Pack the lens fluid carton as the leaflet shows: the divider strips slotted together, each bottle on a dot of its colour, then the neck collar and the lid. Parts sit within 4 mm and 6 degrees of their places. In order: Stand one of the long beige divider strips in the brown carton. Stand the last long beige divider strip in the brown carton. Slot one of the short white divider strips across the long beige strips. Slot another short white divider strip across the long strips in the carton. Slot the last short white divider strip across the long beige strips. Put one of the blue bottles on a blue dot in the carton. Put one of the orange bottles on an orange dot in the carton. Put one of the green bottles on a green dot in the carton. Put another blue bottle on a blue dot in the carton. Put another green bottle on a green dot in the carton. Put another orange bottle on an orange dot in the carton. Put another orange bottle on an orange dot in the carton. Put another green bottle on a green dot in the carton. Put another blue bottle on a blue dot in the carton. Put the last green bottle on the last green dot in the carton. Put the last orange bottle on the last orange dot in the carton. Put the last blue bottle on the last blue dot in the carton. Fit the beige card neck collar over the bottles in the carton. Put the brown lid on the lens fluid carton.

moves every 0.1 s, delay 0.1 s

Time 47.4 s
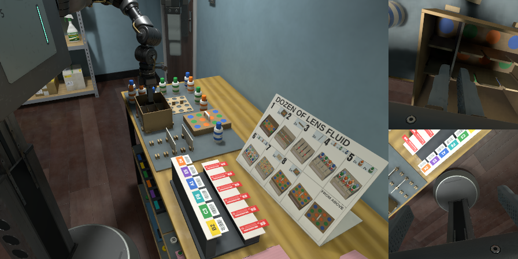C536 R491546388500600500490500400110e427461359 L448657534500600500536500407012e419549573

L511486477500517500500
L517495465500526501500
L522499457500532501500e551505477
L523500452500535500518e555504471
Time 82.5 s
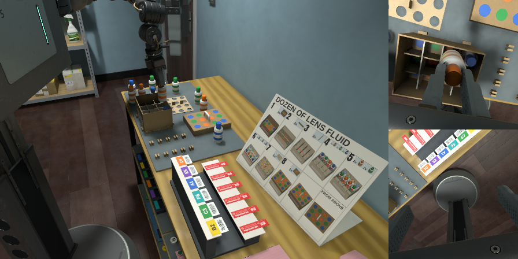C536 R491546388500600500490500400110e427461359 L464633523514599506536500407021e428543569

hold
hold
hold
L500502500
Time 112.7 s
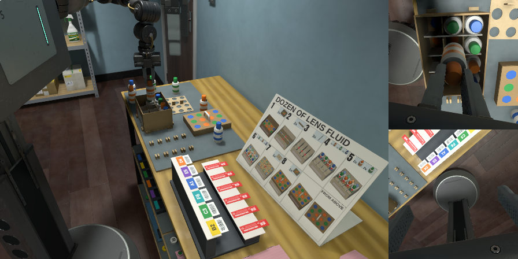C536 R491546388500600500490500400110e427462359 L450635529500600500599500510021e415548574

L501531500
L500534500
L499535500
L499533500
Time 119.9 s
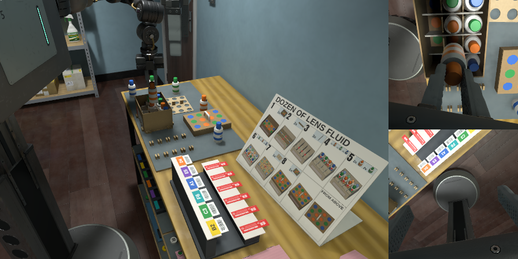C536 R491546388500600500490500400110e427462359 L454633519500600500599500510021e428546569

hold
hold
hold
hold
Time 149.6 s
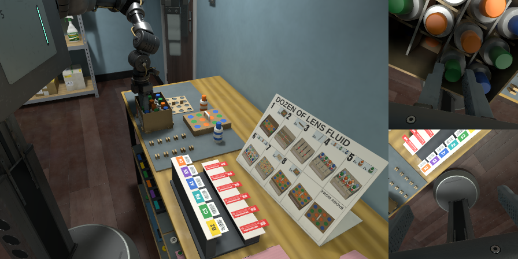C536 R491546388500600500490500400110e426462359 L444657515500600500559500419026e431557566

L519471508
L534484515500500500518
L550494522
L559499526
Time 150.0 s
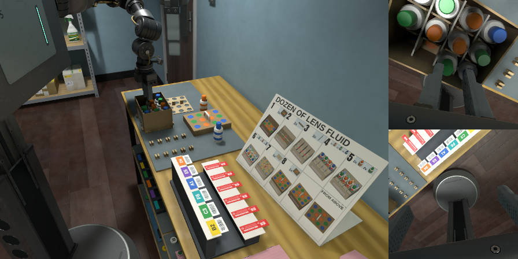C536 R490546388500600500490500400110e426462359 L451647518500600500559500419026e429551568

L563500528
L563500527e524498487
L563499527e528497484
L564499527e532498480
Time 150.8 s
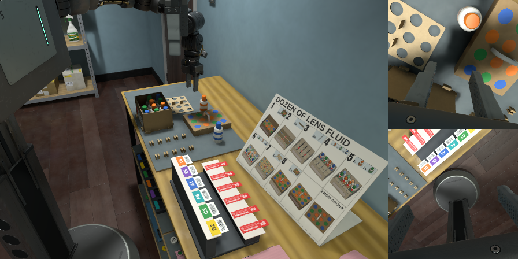C536 R491546388500600500490500400110e426462359 L500646538500600499559499419044e449550555

L524515511
L510513505
L501508501
L499503500
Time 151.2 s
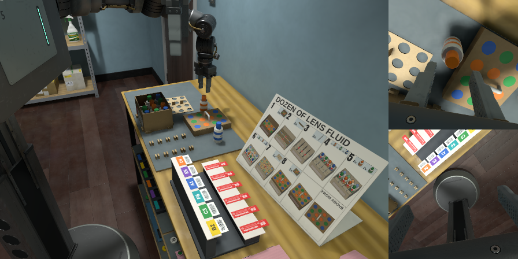C536 R491546388500600500490500400110e426462359 L512651543500600499559500419044e457554546

L500501500
hold
hold
L500504499500500500490
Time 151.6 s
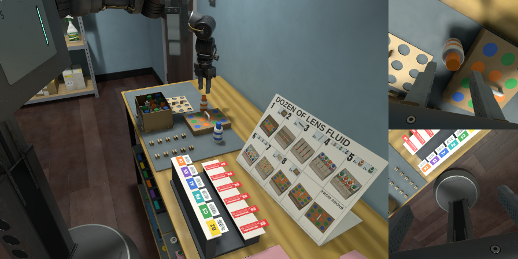C536 R491546388500600500490500400110e426462359 L512652543500600500559500419044e457554546

L500510500
L499518500
L499523500
L500520500
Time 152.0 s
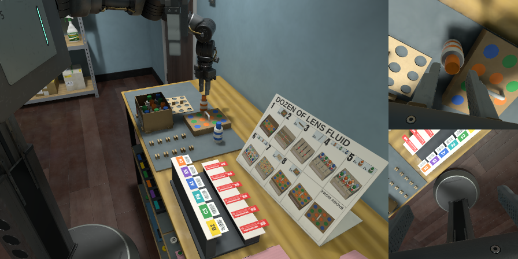C536 R491546388500600500490500400110e426462359 L512656543500600500559500419034e458557545

L500513500
L500505500
hold
hold
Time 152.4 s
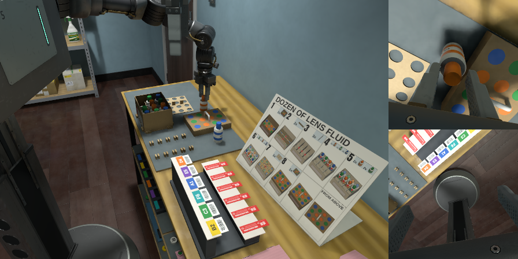C536 R491546388500600500490500400110e426462359 L512662543500600500559500419034e459561543

L500499500501500500466
hold
L500500500500500500500
hold
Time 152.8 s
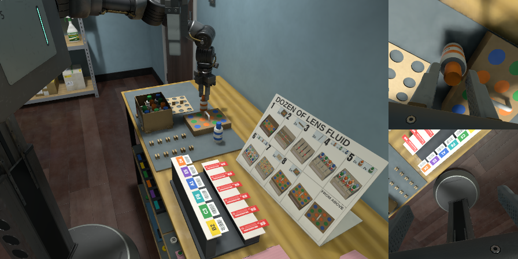C536 R491546388500600500490500400110e426462359 L512662543500600500559500419029e459560542

hold
hold
hold
hold
L500494499
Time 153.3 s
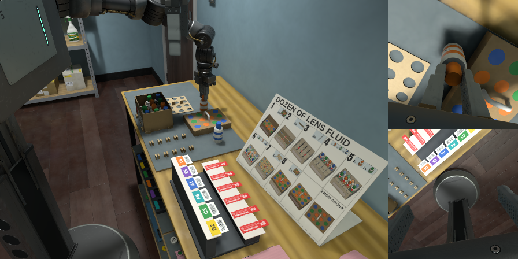C536 R491546388500600500490500400110e426462359 L512662543500600500559500419021e459560543

L498485499
L492468497
L482452495
L466442491
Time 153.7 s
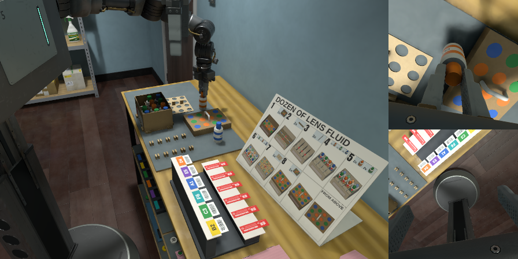C536 R491546388500600500490500400110e426462359 L510654542500600500559500419021e457557546

L451442487e460467539
L441448484e455470537
Re499500500 L438459483e457472529
L437476483e460480523
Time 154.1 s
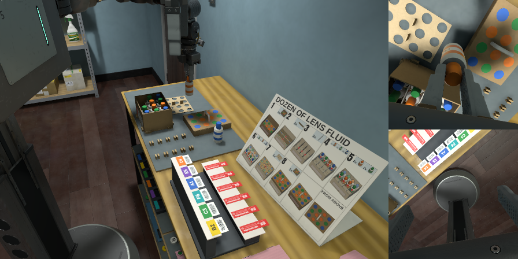C536 R491546388500600500490500400110e426462359 L491632538501600501559500419021e442544561

L436488482
L436497482
L436500482
L436500483
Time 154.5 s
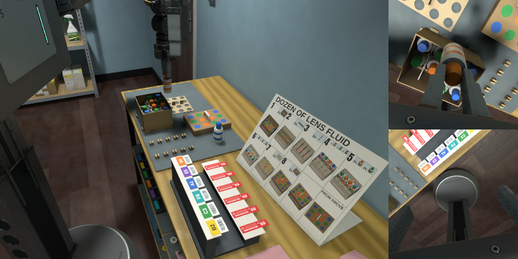C536 R491546388500600500490500400110e427461359 L466627532501600500559500419021e426539570

L438501483
L450507486
L463513489
L478515493
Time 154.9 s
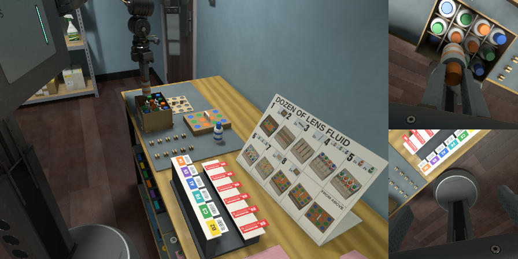C536 R490546388500600500490500400110e427461359 L444629526501600500559500419021e415542574

L490512497
L498507500
hold
hold
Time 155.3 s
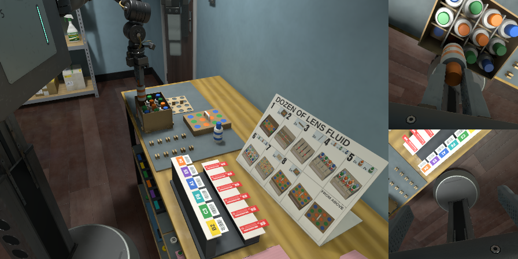C536 R491546388500600500490500400110e427461359 L440633525500600500559500419021e414543575

hold
hold
L500503499
L500507499
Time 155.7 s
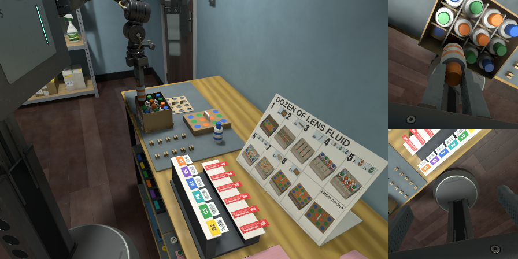C536 R491546388500600500490500400110e427461359 L440633525500600500559500419021e414543575

L500517499
L500525499
L500532500
L500534500
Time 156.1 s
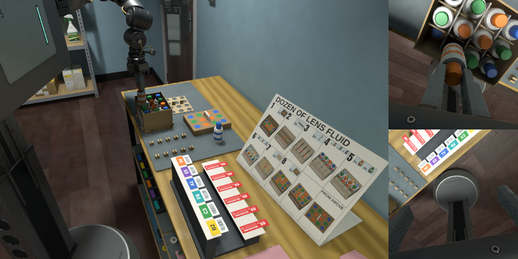C536 R491546388500600500490500400110e427461359 L440641525500600500559500419021e416545574

L500534500e513508495
L499533500e513508495
L500528500e511510494
L499524500
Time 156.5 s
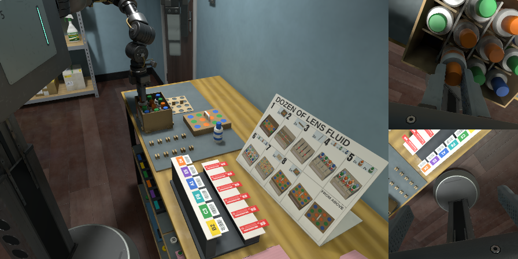C536 R491546388500600500490500400110e426462359 L440655525500600500559500419021e421549572

L500516499
L500508500500500500514
L500502500500500500505
hold
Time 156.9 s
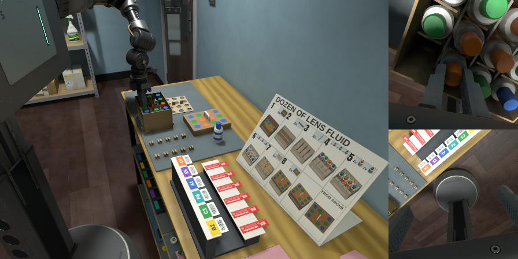C536 R491546388500600500490500400110e426462359 L440661525500600500559500419021e423552571

hold
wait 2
L500493500
L500484499
L501471499
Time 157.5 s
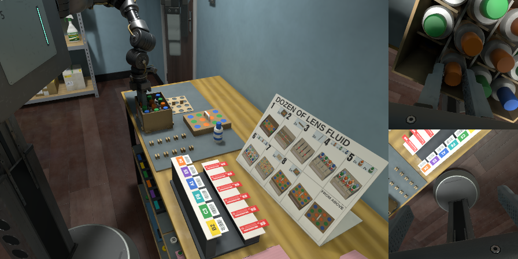C536 R491546388500600500490500400110e426462359 L440660525500600500559500419026e423552571

L504464497500501500500
L516471492500503500500
L531483486500505500500
L547493479500508501500
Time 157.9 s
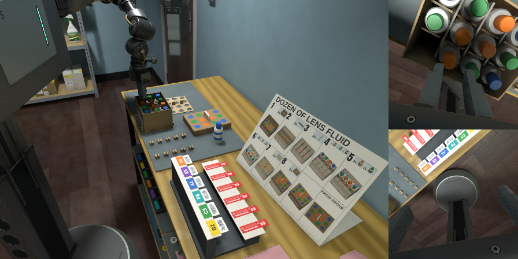C536 R490546388500600500490500400110e426462359 L442648524501600500558499418026e421548572

L557498475501510501518e556497473
L561500472501510500500e557496468
L561500472500510500500e552497465
L560499472500511500500e547497464
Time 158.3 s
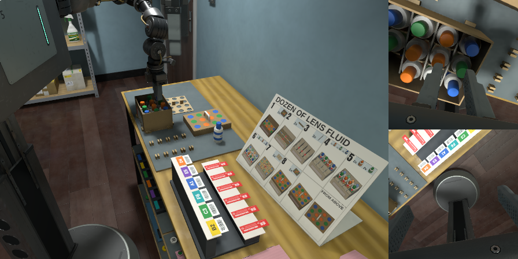C536 R491546388500600500490500400110e426462359 L463646514500600500547500412036e440547562

L560498473500511499500
L560499473500510499500
L562500472500510499500
L561500472500510500500
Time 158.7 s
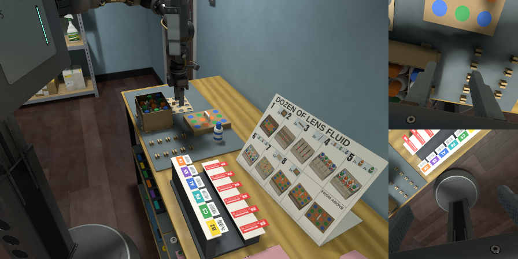C536 R490546388500600500490500400110e426462359 L487646503500600500534500406044e458546546

L562500472500511499500
L560500473500511499500e533501447
L558501474500510499500e530501443
L550505477500509499500
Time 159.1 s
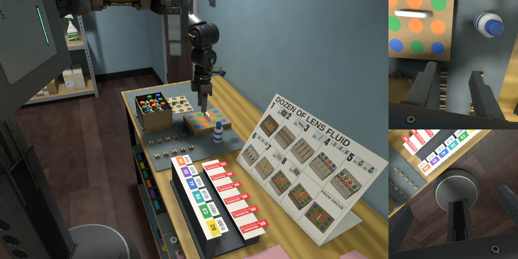C536 R491546388500600500490500400110e426462359 L510647492499600500520500402044e471547527

L538511483500507499500
L522515491
L509513498
L501508502
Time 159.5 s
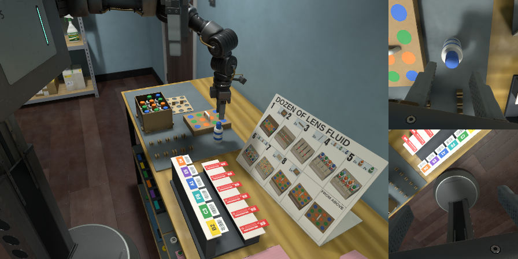C536 R491546387500600500490500400110e426462359 L526650483500600499511499401044e478551508

hold
hold
hold
hold
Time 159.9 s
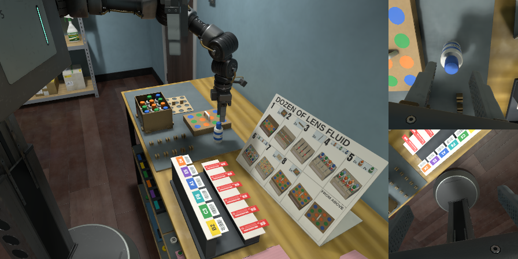C536 R491546388500600500490500400110e426462359 L526652484500600500511500401044e478552508

L500505500501500500490
L499510501
L499519501
L499523500
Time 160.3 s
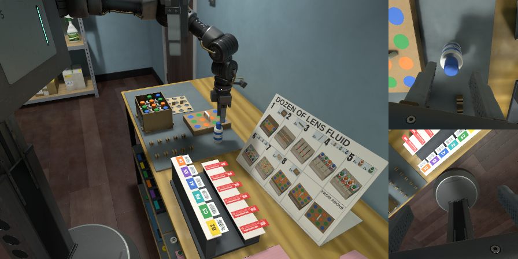C536 R491546388500600500490500400110e426462359 L526654484500600500511500401042e478553507

L500520500
L500513500
hold
hold
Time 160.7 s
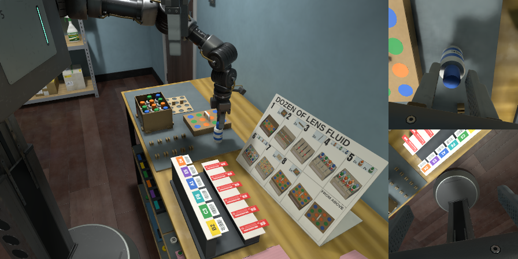C536 R491546388500600500490500400110e426462359 L526661484500600500511500401034e478559504

hold
L500500500500500500466
hold
hold
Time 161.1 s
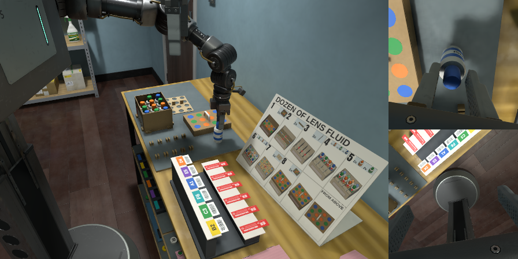C536 R491546388500600500490500400110e426462359 L526662484500600500511500401034e478559504

hold
hold
hold
L500493500
L499484500
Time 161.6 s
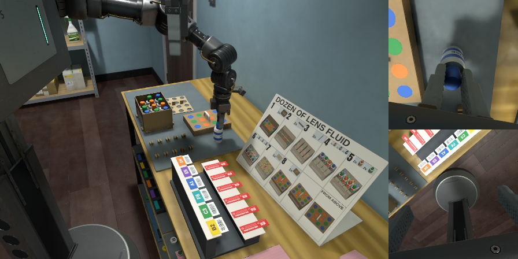C536 R491546388500600500490500400110e426462359 L526662484500600500511500401021e478559504

L493466504499501500500
L482452509499503500500
L467441518500506500500
L453440525500508501500
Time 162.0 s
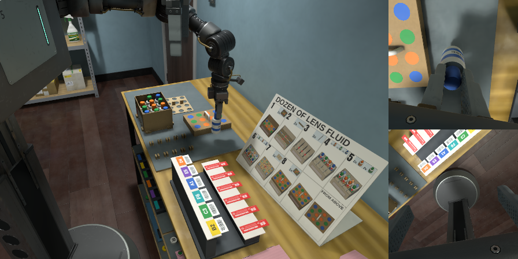C536 R491546388500600500490500400110e426462359 L522648486501600500508500400021e477550512

L444448531500509501500e467461563
L440461532500509501500e463470558
L439477532500510502500e462482551
L441489531500510502500e460492548
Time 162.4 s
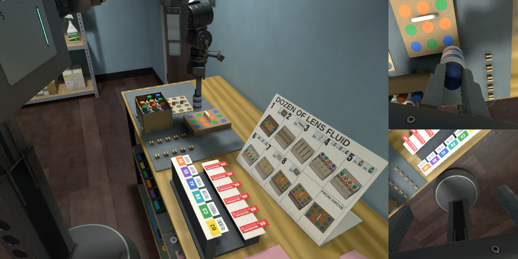C536 R491546388500600500490500400110e426462359 L501629498501600500496500400021e465535537

L440498532500510501500e457499545
L440500532500510501500
L440500532500510501500
L439500532500510501500
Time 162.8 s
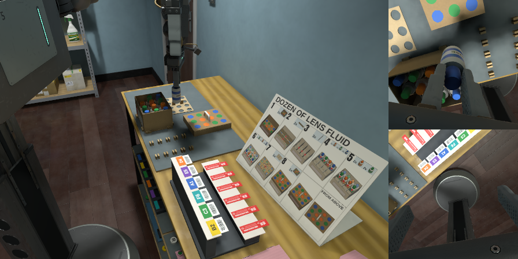C536 R491546388500600500490500400110e426462359 L479628511501600500482500402021e449534555

L440500531500510501500
L440500531500510501500
L442500531500509500500
L444501530500509500500
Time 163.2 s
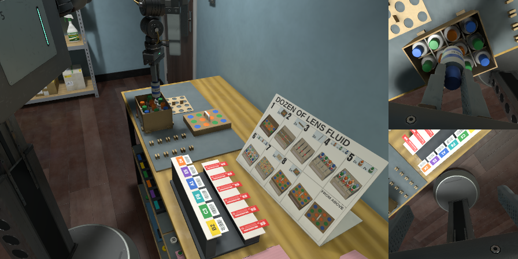C536 R491546388500600500490500400110e426462359 L455628524500600500469500405021e427538569

L453506525500508501500
L464512519500506501500
L480514510
L492513504501501500500
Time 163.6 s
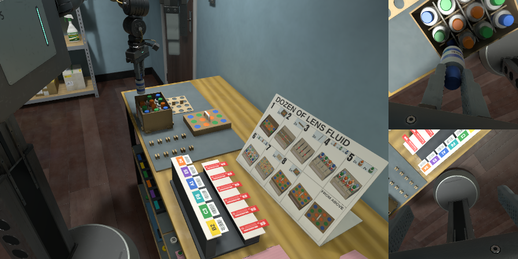C536 R490546388500600500490500400110e426462359 L438631534500600500460500408021e403544577

hold
hold
hold
L499500500
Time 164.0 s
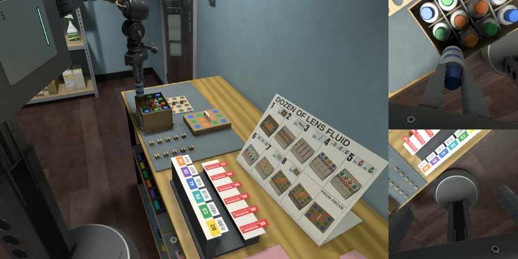C536 R491546388500600500490500400110e426462359 L438634534500600500459500409021e401544577

hold
L500502500
L500504500
L499511500
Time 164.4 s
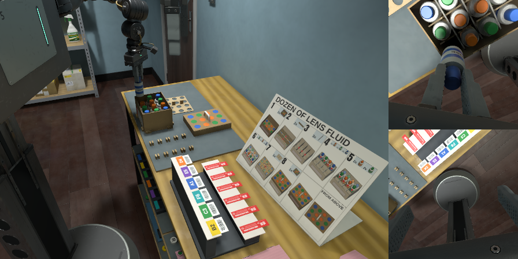C536 R491546388500600500490500400110e426462359 L437634534500600500460500409021e401544577

L499521500
L499529500
L500533500
L500534500
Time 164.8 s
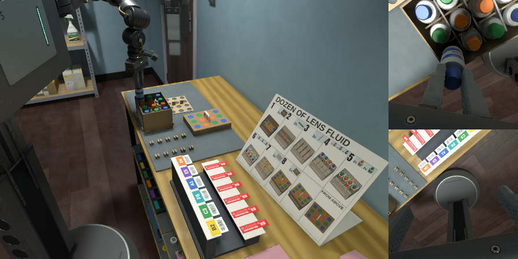C536 R491546388500600500490500400110e426462359 L437643534500600501460501409021e404545577

L500534500
L500532500
L499526499e509510497
L500519499
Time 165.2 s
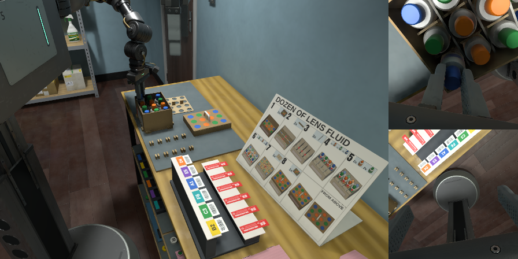C536 R491546388500600500490500400110e426462359 L437657535500600501459500409021e411547575

L499511500
L500505500499500500514
L499501500499500500505
L499500499500500500500
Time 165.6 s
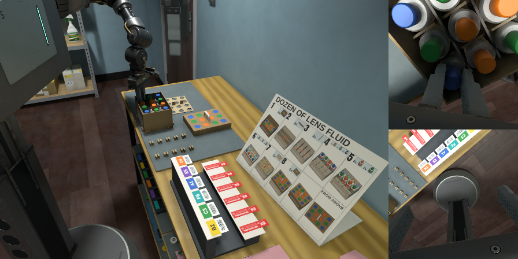C536 R491546388500600500490500400110e426462359 L437661535500600500459500409026e413550575

hold
L500500500500500500497
hold
hold
